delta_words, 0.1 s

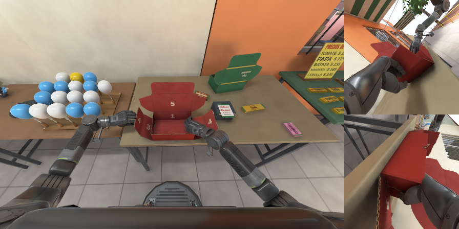R 119 590 406, 8 51 85, -100 0 9, 0, tips 16 40 124, 22 52 126, 5 54 125, -13 54 122, -27 50 108. L -213 562 388, 65 69 32, -73 68 -1, 19, tips 15 -30 125, 21 -64 126, 4 -63 125, -12 -64 122, -27 -66 109. Base. Head 0 50. Camera 633, 0 78 63, 100 0 0

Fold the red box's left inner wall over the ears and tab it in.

R right 2 down 6 away 2 tipaway 1t505530485i497480491m500494497r500497499l500500500 L right 26 up 10 away 1 tipnear 1 tipright 1 open 7t500502500i500498500m499496501r500498500l500498500 B500500500 E500499
